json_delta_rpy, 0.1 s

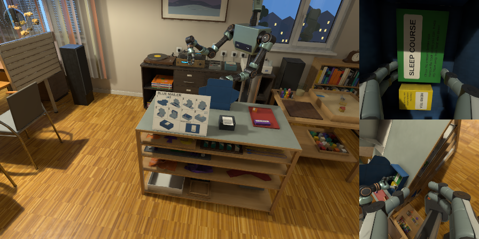R 602 -198 1096, 17 49 -85, 1 -87 -50, 38, tips 0 -28 145, 12 27 146, -12 27 147. L 552 217 822, 8 -7 -99, -65 -76 0, 85, tips 0 52 146, 12 -49 147, -12 -49 147. Base. Camera 1778 1536 1754, -44 -72 -54, -86 50 3

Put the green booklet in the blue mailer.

{"left": {"grip": 0.65, "thumb": {"thumb_x": 0.0, "thumb_y": 20.7, "thumb_z": 0.9}, "index": {"index_x": 0.0, "index_y": -15.0, "index_z": 0.7}, "middle": {"middle_x": 0.0, "middle_y": -16.0, "middle_z": 0.0}}}
